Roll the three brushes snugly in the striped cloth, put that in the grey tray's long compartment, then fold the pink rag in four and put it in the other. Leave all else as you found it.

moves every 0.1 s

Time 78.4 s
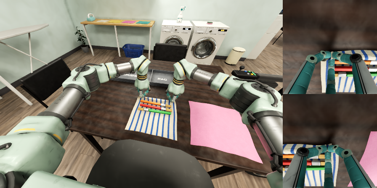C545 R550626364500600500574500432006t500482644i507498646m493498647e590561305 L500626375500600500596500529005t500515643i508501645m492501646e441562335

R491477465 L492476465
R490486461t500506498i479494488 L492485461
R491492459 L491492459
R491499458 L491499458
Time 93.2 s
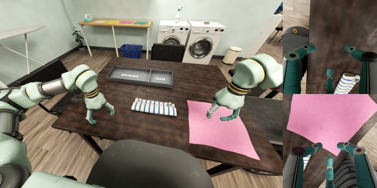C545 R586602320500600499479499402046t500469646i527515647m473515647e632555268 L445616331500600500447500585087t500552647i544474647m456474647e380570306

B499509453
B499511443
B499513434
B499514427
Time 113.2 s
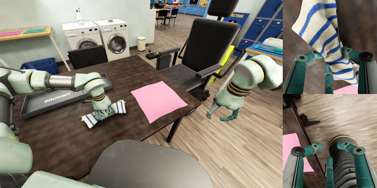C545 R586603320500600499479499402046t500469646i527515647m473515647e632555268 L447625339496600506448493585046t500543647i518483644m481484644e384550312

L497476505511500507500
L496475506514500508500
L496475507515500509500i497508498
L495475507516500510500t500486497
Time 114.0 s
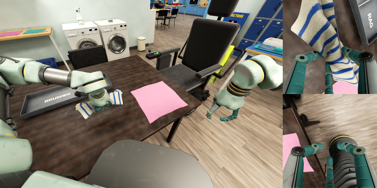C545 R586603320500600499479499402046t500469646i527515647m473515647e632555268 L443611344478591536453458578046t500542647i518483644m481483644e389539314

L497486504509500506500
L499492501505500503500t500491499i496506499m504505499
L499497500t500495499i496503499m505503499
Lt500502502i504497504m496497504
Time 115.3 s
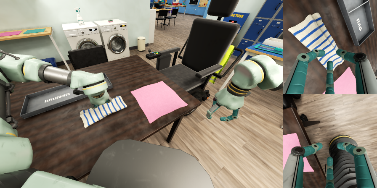C545 R586603320500600499479499402046t500469646i527515647m473515647e632555268 L442608346474587543455450574041t500532647i523486647m477487647e390537315

L493506510497499498500t500526500i527485500m473484500
L493506510497499498500
L492506511497499498500t500505499i508496499m492496499
L493505511497500498500
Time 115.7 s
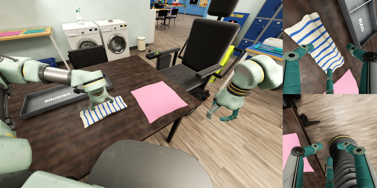C545 R586603320500600499479499402046t500469646i527515647m473515647e632555268 L440610350476589539453454576098t500558647i549472647m451471647e388539313

L492505511497500498500
L493506511497500498500
L493506511497499498500
L493506511497499498500
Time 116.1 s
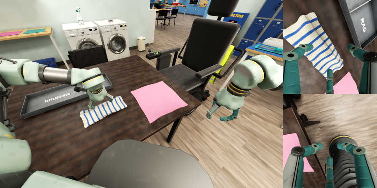C545 R586603320500600499479499402046t500469646i527515647m473515647e632555268 L438612354478591536452458577099t500558647i550471647m450471647e386541312

L493505511497499498500
L493505510497500498500
L493505510497500498500
L493505511497500498500
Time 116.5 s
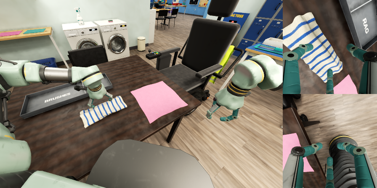C545 R586603320500600499479499402046t500469646i527515647m473515647e632555268 L436614357479592532451462578099t500558647i550471647m450471647e385543311

L493506511497499498500
L493506511498499498500
L492506511498499498500
L492505511498500498500
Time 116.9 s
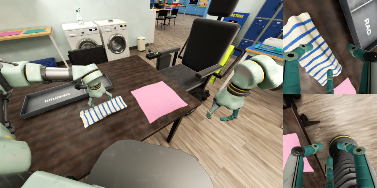C545 R586603320500600499479499402046t500469646i527515647m473515647e632555268 L433617361481594529449465579099t500558647i550471647m450471647e384544311

L492505511497500498500
L493505510497500498500
L493506510497499498500
L493506510497499498500
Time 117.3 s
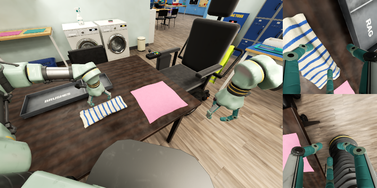C545 R586603320500600499479499402046t500469646i527515647m473515647e632555268 L431619364483595526449469580099t500558647i550471647m450471647e384546311

L493505511497499498500
L494505511497500498500
L494505510498500498500
L495504507498500498500
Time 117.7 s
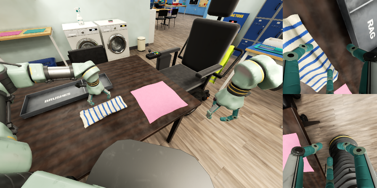C545 R586603320500600499479499402046t500469646i527515647m473515647e632555268 L429621368485596523448473581099t500558647i550471647m450471647e384547312

hold
hold
L500498500
hold
hold
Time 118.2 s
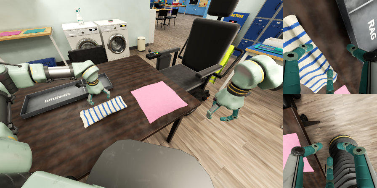C545 R586603320500600499479499402046t500469646i527515647m473515647e632555268 L428622369486597521447475581099t500558647i550471647m450471647e384548312

hold
hold
hold
L501498499
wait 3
L500504499
L500509498
L500514498
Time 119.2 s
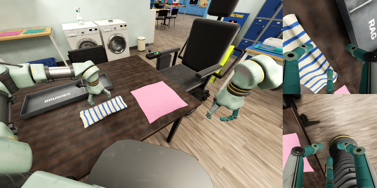C545 R586603320500600499479499402046t500469646i527515647m473515647e632555268 L429623369486597522447474581099t500558647i550471647m450471647e385548312

L500516498
L500516497
L501514498
L501509498
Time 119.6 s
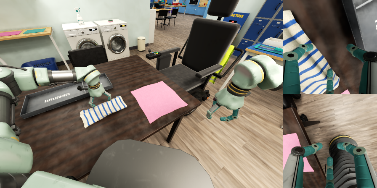C545 R586603320500600499479499402046t500469646i527515647m473515647e632555268 L429628369486597521447474581099t500558647i550471647m450471647e385551312

hold
L500500499
hold
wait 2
L500499499
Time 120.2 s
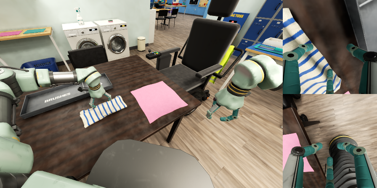C545 R586603320500600499479499402046t500469646i527515647m473515647e632555268 L429630369486597522447474581100t500558647i550471647m450471647e385552312

L500500499
L500501499
hold
L499501500501500501500i500499500
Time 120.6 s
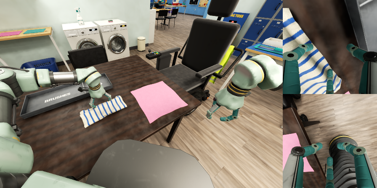C545 R586603320500600499479499402046t500469646i527515647m473515647e632555268 L429630369486597521447474581099t500558647i550472647m450471647e385552313

L498501501502500502500
L497500503503500503500
L496500505504500503500
L495499506506500504500
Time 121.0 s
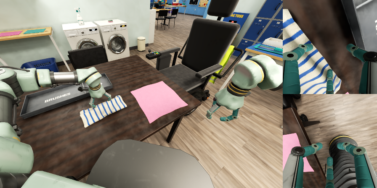C545 R586603320500600499479499402046t500469646i527515647m473515647e632555268 L428629370484596524448471580100t500558647i550471647m449471647e385552313

L494499507507500504500
L494498508507500505500
L494497508508500505500
L494497509508500505500m501500500
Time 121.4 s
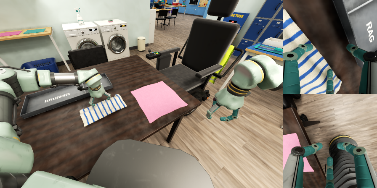C545 R586603320500600499479499402046t500469646i527515647m473515647e632555268 L426629373479593531449462578100t500558647i551471647m449471647e386552313

L494496508508500506500
L495497507507500505500
L497497504
hold
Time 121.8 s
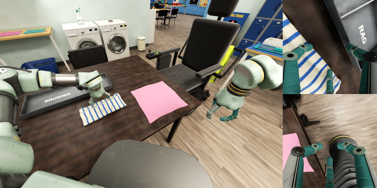C545 R586603320500600499479499402046t500469646i527515647m473515647e632555268 L424628375475589538451455575100t500558647i550471647m450471647e386552313

hold
hold
hold
L502495496502499500500
L504492494503499501500
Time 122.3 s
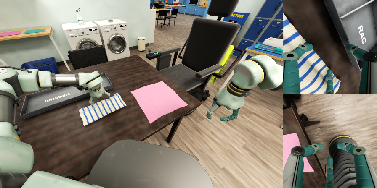C545 R586603320500600499479499402046t500469646i527515647m473515647e632555268 L425628375475589538451454574100t500558647i550471647m450471647e386551313

L506493490
L506497489503500501500
L506502491503500501500
L504506493502500502500
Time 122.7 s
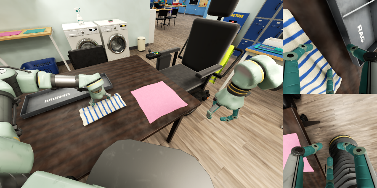C545 R586603320500600499479499402046t500469646i527515647m473515647e632555268 L426627373474587541452451572100t500558647i550471647m450471647e386551313

L502506496
L500503498501500501500
L497501503
L493501507501500500500
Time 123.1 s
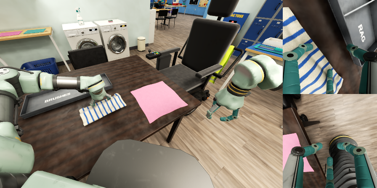C545 R586603320500600500479499402046t500469646i527515647m473515647e632555268 L427628373472586542452450572100t500558647i551471646m450471647e386552314

L491501511501500501500m499500500
L489501513502499501500
L489501513
L489501513
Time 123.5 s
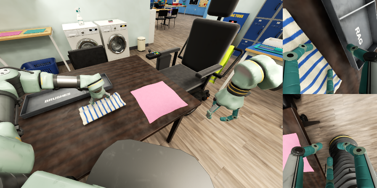C545 R586603320500600499479499402046t500469646i527515647m473515647e632555268 L424628377471586543452448571100t500558647i551471646m450471646e386552314

L489501513502500501500
L489500513i499499500m500499500
L489500513502500501500
L489500513502499501500
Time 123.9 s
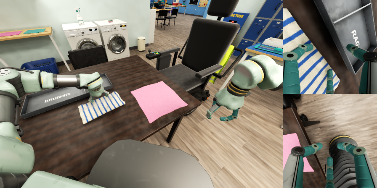C545 R586603320500600499479499402046t500469646i527515647m473515647e632555268 L421628381470585544453447570100t500558647i550471646m449471646e386553314

L490501513502499501500
L491501512
L493501508
Li500500501
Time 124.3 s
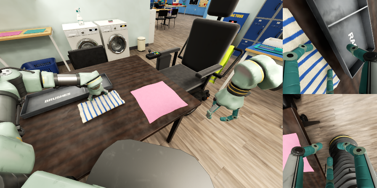C545 R586603320500600500479499402046t500469646i527515647m473515647e632555268 L419628384469584545452446569100t500558647i550471646m450471646e387553314

hold
Lm500500501
L498501500501500500500
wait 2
R494501508 L498493500
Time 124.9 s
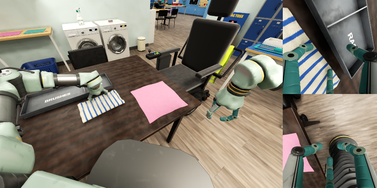C545 R586603320500600499479499402046t500469646i527515647m473515647e632555268 L418628385470584545452446569100t500558647i550472647m450471647e387553314

R488502518 L498484500i500499500
R480505533500499500500 L499475500
R473507545500498500500 L502469499t500496500i497502500m502501500
R467510556 L510467500499502499500t500488500i491506499m509505499e504482502
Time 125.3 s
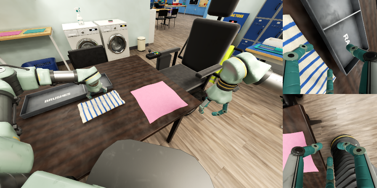C545 R580605331500600499480499402046t500469646i527515647m473515647e627556276 L418621385470584545452446569096t500555647i548472647m451471647e386550313

R462511564501498500500 L521468502497505498500i491506500
R460512568501498500500 L541476505494509497500i490506500m510505500
R459512570501498500500 L559485507491513496500t500492500i489506500m510506500
R459512570501498499500 L574493508489517495500t500489500i489506500m510506500
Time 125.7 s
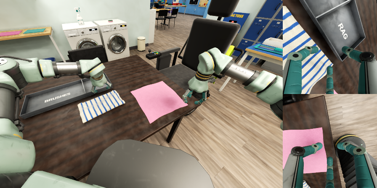C545 R568609352500600499482499402046t500469646i527515647m473515647e611557293 L432614386477588542458452577068t500543647i536480647m463478647e391545316

R460512568501498499500 L580496507487519494500t500488500i489506500m510506500
R463511562502498500500 L582497505486519494500t500497499i495503499m505503499
R468509553502498500500 L582497503486520494500t500485496i481511493m519511494
R476507540 L582497501485520495500t500498500i498501500m502501500
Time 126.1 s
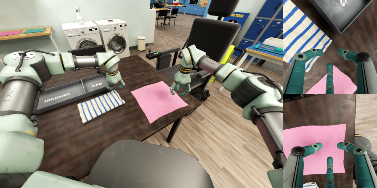C545 R556613372500600499484499401046t500469646i527515647m473515647e588556306 L458614388490594531473467591037t500529645i521488644m477487644e406544325

R483504528 L582498500485521496500t500487497i485508495m515509495
R491502515 L582498498484522497500t500503502i507496503m495497503
L581498496483523498500m495497502
L574498495484522499500i509495503
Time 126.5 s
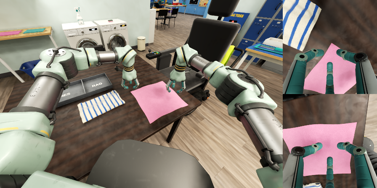C545 R553614378500600500485500401046t500469646i527515647m473515647e576556311 L483614387499599515496485599042t500530646i525486646m475486646e427545333

L564498495485520500500
L549498496488516500500
L535498496492512500500
L520498497495507500500
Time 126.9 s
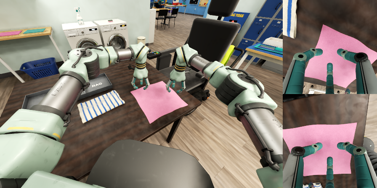C545 R553614378500600500485500401046t500469646i527515647m473515647e576556311 L499614386500600502513498599045t500531647i526485646m473485646e447546335

hold
hold
hold
hold
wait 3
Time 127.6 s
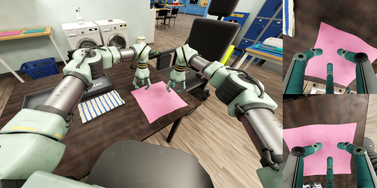C545 R553614378500600500485500401046t500469646i527515647m473515647e576556311 L500614386500600500515500599045t500531647i526485646m473485646e451546335

L499499498
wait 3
B500500503
B501498511
B503497523
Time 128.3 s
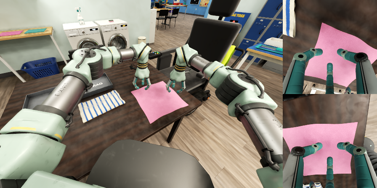C545 R553614378500600500485500401046t500469646i527515647m473515647e576556311 L500614386500600500515500599045t500531647i526485646m473485646e451546335

B504495536
B506493547
B507491557
B508491566
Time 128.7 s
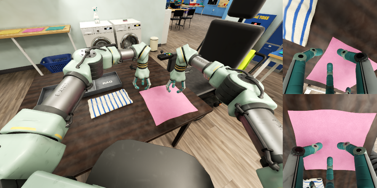C545 R553614378500600500485500401046t500469646i527515647m473515647e576556311 L500614386500600500515500599045t500531647i526485646m473485646e451546335

B509490573
B509489579
R499498498 B510489582
B510489583
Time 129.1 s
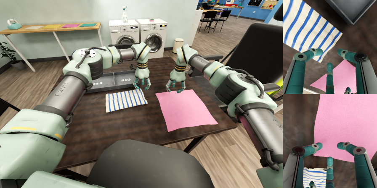C545 R553614378500600500485500401046t500469646i527515647m473515647e576556311 L500614386500600500515500599045t500531647i526485646m473485646e451546335

B510489581
B509489579
B509490574
B508490567
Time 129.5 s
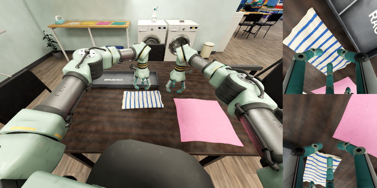C545 R553614378500600500485500401046t500469646i527515647m473515647e576556310 L500614386500600500515500599045t500531647i526485647m473485646e451546335

B507492558
B506493548
B504495536
B503496524
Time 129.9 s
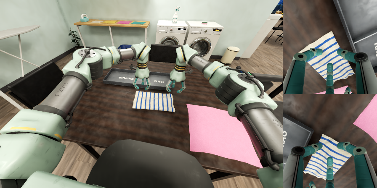C545 R553614378500600500485500401046t500469646i527515647m473515647e576556310 L500614386500600500515500599045t500531647i526485647m473485646e451546335

B501498512
hold
hold
hold
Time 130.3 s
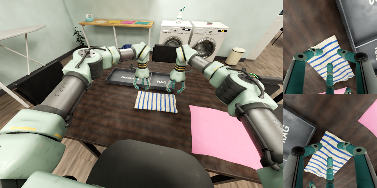C545 R553614378500600500485500401046t500469646i527515647m473515647e576556311 L500614386500600500515500599045t500531647i526485647m473485646e451546335

R500499498500499500500
hold
hold
hold
R499505499 L500505499
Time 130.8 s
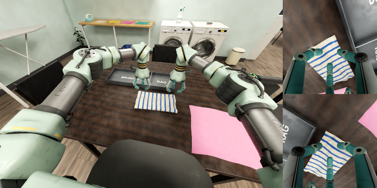C545 R553614378500600500485500401046t500469646i527515647m473515647e576556311 L500614386500600500515500599045t500531647i526485647m473485646e451546335

R499512500501501500500 L500512501501501500500
R498520501 L500520503
R498523501502502500500 L501523504501502500500
R497523502 L501524504
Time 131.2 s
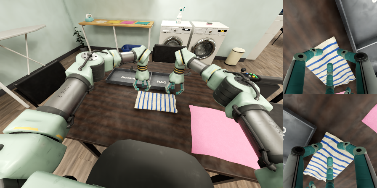C545 R552619379500600501484501401046t500469646i527515647m473515647e575559311 L500619387500600501516499599045t500531647i526485647m473485646e452550335

R497523502502502500500 L501523503501502499500
R497522502502501500500 L501522503
R497521501502501500500 L500520503
R498518500 L501518502
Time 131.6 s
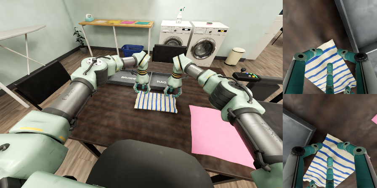C545 R551627380500600503483503402046t500469646i527515647m473515647e574564311 L501627388501600501517499598045t500531647i526485647m473485646e454555335

R499514500 L501514502
R500509499 L501509500
hold
hold
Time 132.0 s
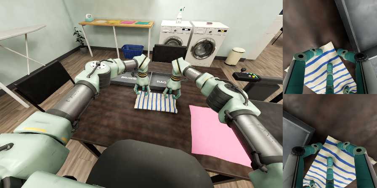C545 R551631380500600503482503402046t500469646i527515647m473515647e572566311 L501631389501600501517499598045t500531647i526485647m473485646e456558335

hold
R499499498 L499499498
R499500498 L499500498
R500501498 L499501498
R500502498 L499502498
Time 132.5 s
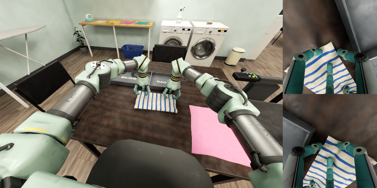C545 R551631380500600503483503402046t500469646i527515647m473515647e572567311 L501631389501600502517498598045t500531647i526485646m473485646e456558335

R500503498t500503500i496498500m504498500 L499502498t500496500i497502500m503502500
Rt500504500m504497500 L500502498t500495500i496502500m504502500
Rt500504500i496498500m504497500 Lt500495500i496502500m504502500
Rt500504500i496498500m505497500 Lt500495500i496502500m504502500
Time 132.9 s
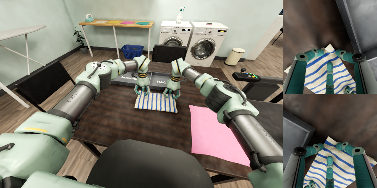C545 R551632381500600503483503402038t500473646i523513646m476513647e572567311 L501632390501600502517498598037t500525647i523487646m476486646e456559336

Rt500504500i496498500 Lt500495500m504502500
Rt500504501m505498500 L499502499t500495500i497502501m504502500
Rt500504501i497498501m505498500 Lt500495500i497502501m504503500
Rt500505500i497498501m501500500 Lt500495500i496502500m505503500
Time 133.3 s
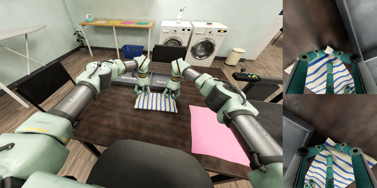C545 R551631381500600503483503402030t500478647i519511647m478512647e572567311 L501632390501600501517498598028t500519647i519489647m478488647e456559336

Rt500506499i496498500 Lt500495500i496503500
Rt500506500i495498500 Lt500495500i496502500m501500499
Rt500505500i496498500 Lt500495500i496502500
Rt500505500i496498500 Lt500495500i496502500
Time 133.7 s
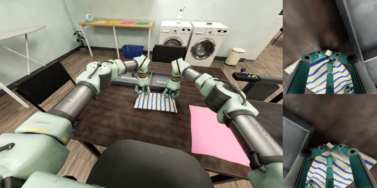C545 R551632381500600503483503402022t500485647i514508646m478512647e572567311 L501632390501600501517498598020t500513647i514492646m478488646e456559336

Rt500505500i496498500 Lt500495500i497502500
Rt500505500i496498500 Lt500495500i497502500m500499500
Rt500505500i496498500 Lt500495500i497502501
Rt500505500i496498500 L499503498t500495500i497502501
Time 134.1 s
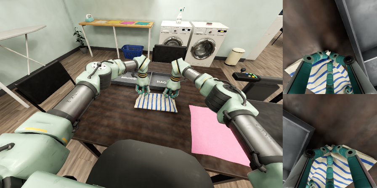C545 R551632381500600503483503402014t500491647i510506646m478512647e572567311 L501632390501600502517498598015t500507647i510493647m477487646e456559336

Rt500505500i496497500 L499503498t500494499i496503500
R501502498t500506500i496497500 Lt500495499i500501500
Rt500502499i499498499m502499499 L499503498t500493496i493505496m506504498
Rt500508496i492494496m509495497 L499502497t500488493i487509492m513508495
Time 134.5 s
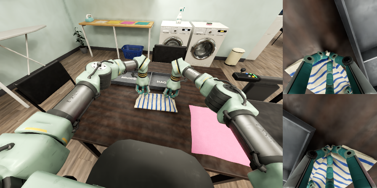C545 R551631381500600504483504402011t500493648i508507647m479512646e572567311 L501632390501600502517498598011t500505647i510492647m480488645e456559336

Rt500513493i486490491m515492494 L500502497t500485491i483512489m516510493
Rt500516491i482488488m517491492 L500502497m512507494
R500502497m511494494
Rm505497497 Lm503502499
hold
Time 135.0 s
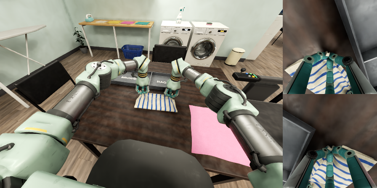C545 R551631381500600504483504402000t500495647i507508647m493504641e572567311 L501632390501600502517498598002t500505647i509492646m491495641e456559335

hold
R499491495499501500500 L500492495t500485492i483513489m503502498
R498481491497501500500 L499481491499501501500
R497468485 L498469485
R496460479497500501500 L497460479499500501500i482513489m503502498
